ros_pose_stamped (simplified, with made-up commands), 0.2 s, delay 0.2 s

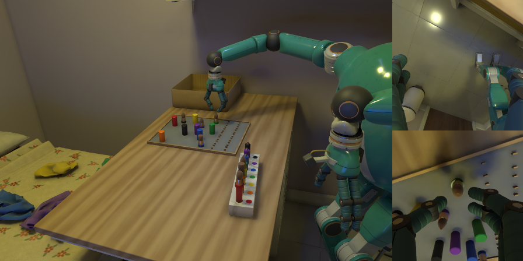R 531 -449 869, -1 0 -100, -78 63 1, 27, tips 0 -23 145, 12 22 146, -12 22 146. L 375 378 955, 0 0 -100, 0 -100 0, 126, tips 0 75 145, 12 -74 147, -12 -74 147. Camera 706 899 1411, -5 -90 -44, -100 8 -4
right_pose: {position: {x: 0.5310, y: -0.4492, z: 0.8689}, orientation: {x: 0.432, y: -0.902, z: -0.004, w: 0.004}}
right_gripper: {position: 0.0275}
right_thumb: {thumb_x: 0.0000, thumb_y: -0.0228, thumb_z: 0.1453}
right_index: {index_x: 0.0115, index_y: 0.0220, index_z: 0.1464}
right_middle: {middle_x: -0.0115, middle_y: 0.0216, middle_z: 0.1464}
left_pose: {position: {x: 0.3753, y: 0.3783, z: 0.9554}, orientation: {x: 1.000, y: 0.000, z: 0.000, w: 0.000}}
left_gripper: {position: 0.1261}
left_thumb: {thumb_x: 0.0000, thumb_y: 0.0751, thumb_z: 0.1454}
left_index: {index_x: 0.0115, index_y: -0.0740, index_z: 0.1466}
left_middle: {middle_x: -0.0115, middle_y: -0.0740, middle_z: 0.1466}

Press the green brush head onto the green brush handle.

right_pose: {position: {x: 0.5334, y: -0.4501, z: 0.8293}, orientation: {x: 0.432, y: -0.902, z: -0.004, w: 0.004}}
right_gripper: {position: 0.0253}
right_thumb: {thumb_x: 0.0000, thumb_y: -0.0219, thumb_z: 0.1449}
right_index: {index_x: 0.0115, index_y: 0.0211, index_z: 0.1465}
right_middle: {middle_x: -0.0115, middle_y: 0.0206, middle_z: 0.1465}
left_pose: {position: {x: 0.3753, y: 0.3783, z: 0.9552}, orientation: {x: 1.000, y: 0.000, z: 0.000, w: 0.000}}
